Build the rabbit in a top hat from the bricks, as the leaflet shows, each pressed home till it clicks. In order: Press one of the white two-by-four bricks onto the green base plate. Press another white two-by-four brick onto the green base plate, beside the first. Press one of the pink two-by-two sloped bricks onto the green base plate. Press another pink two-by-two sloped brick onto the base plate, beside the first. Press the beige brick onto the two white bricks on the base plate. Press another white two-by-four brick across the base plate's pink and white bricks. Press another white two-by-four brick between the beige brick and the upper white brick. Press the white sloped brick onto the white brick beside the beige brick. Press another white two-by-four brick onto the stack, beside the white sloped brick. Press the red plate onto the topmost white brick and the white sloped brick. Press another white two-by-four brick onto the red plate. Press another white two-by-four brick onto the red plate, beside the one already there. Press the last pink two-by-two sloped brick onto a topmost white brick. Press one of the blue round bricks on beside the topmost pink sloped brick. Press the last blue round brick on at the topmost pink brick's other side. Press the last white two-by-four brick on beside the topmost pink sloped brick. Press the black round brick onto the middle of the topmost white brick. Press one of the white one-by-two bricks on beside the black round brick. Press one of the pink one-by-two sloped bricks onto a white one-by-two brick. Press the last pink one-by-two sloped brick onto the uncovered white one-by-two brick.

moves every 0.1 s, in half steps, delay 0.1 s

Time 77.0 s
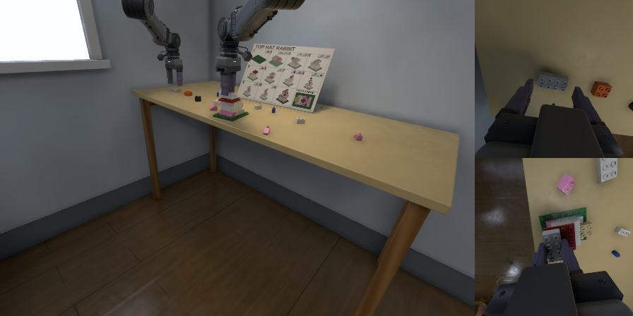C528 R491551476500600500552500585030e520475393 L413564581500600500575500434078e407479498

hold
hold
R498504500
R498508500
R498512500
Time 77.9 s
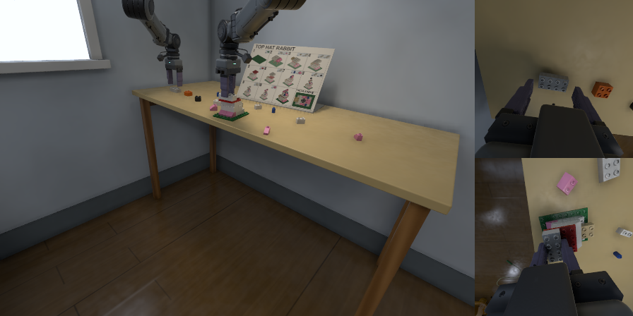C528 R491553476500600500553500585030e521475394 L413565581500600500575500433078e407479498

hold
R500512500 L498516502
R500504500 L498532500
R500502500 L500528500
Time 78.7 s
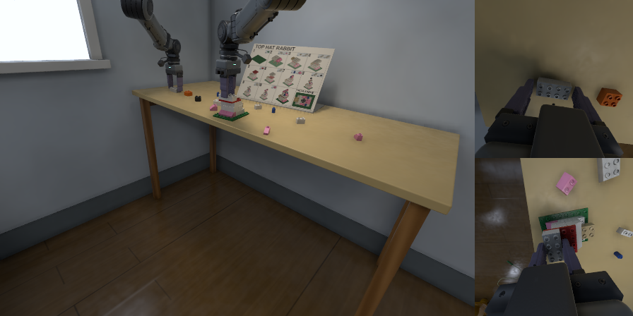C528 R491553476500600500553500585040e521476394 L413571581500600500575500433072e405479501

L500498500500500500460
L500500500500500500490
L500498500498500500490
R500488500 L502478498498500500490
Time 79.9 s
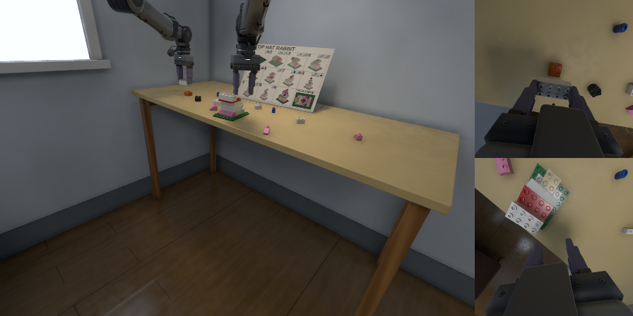C528 R507548463499600499599501516046e511470377 L435556556500600500577501436063e405476477

R566524454500598498500 L583480405
R565526454500600498500 L583480403498496498500
R562526456500600498500e389492532 L586480401498496498500
R555522462500598500500e399496553 L586480401498496500500
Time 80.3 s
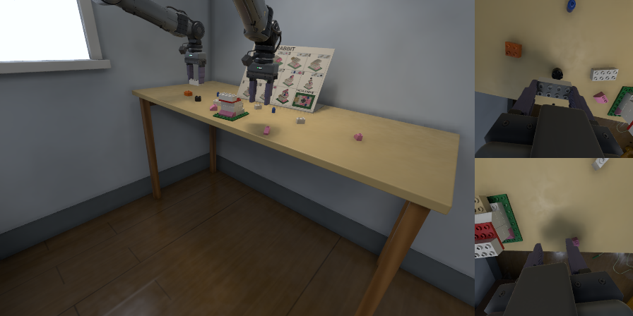C528 R522553452500600500582500443046e491466374 L453551534500600500580500440063e391471473

R543520470500596500500e422500562 L583480403498496500500
R533514478498582498500e446502554 L587480404498496500500
R521510486498562498500e466502544 L588480402500496500500
R511504496500534498500e485502523 L583484403500496500500
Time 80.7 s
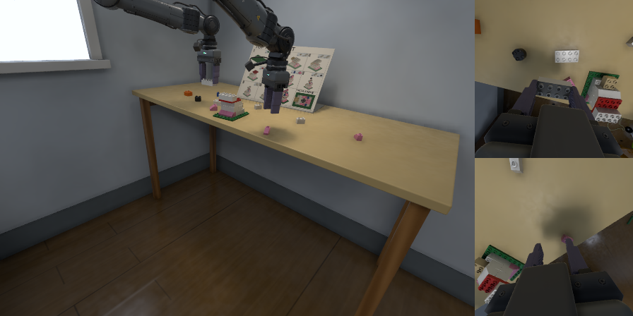C528 R530557445499600500528500404046e472465387 L471547511499600500582501443063e385473489

R504500501500510500500e497502505 L583488403498496500500
L583494405498496498500
R502500500 L579498412498496498500
L556508438500496500500
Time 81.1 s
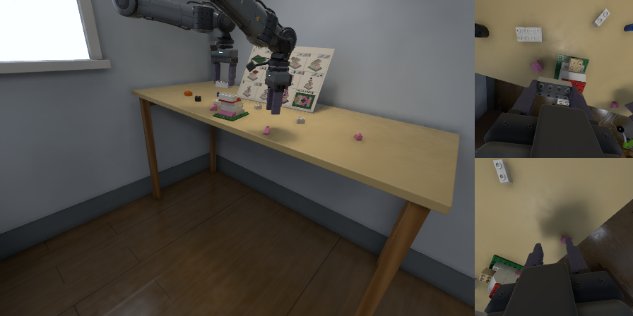C528 R531557445500600499519500402046e470465390 L488545490500600500584500446063e398478502

L534514462
L516510483
hold
hold
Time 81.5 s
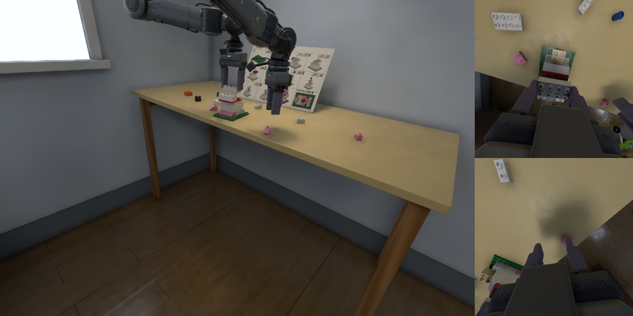C528 R531557445500600499519500402046e470465390 L495547482500600500585500447063e409479501

hold
L502508502
L504518503
L502518500
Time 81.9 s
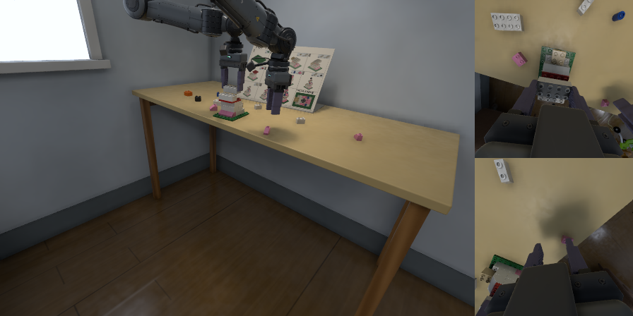C528 R531557445500600500519500402046e470465390 L495548483500600500585500447063e409479500

L500516500
L498514500
L498514500
L500516500
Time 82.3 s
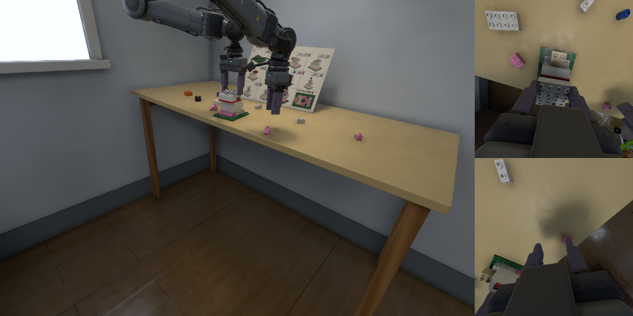C528 R531557445500600500519500402046e470465390 L495552482500600500585500447063e409479498

L500518500
L500522500
L498528500
L498530500
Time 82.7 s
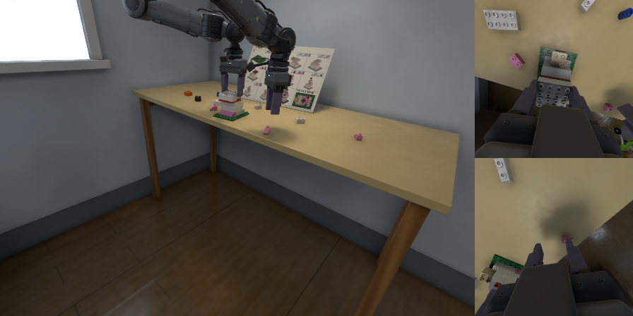C528 R531557445499600500519500402046e470465390 L495553482500600500585500447063e409479498

hold
hold
hold
L498510500
L498498500
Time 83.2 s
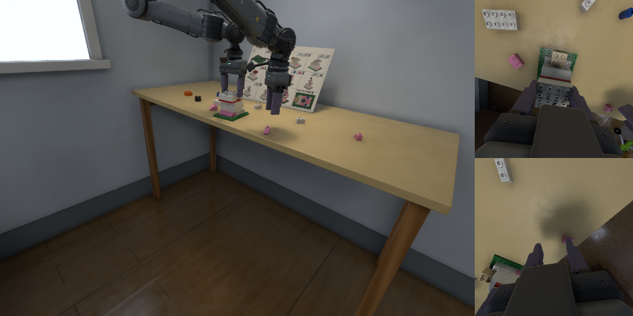C528 R531557445500600500519500402046e470465390 L495553483500600500585500447063e409479497

L500494498
hold
L502500500
L502504502
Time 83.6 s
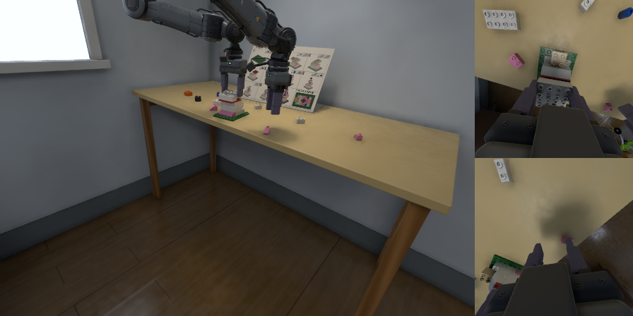C528 R531557445500600500519500402046e470465390 L495553482500600500585500447063e409480498

L500504500
L498506498
L498510498
L500514500
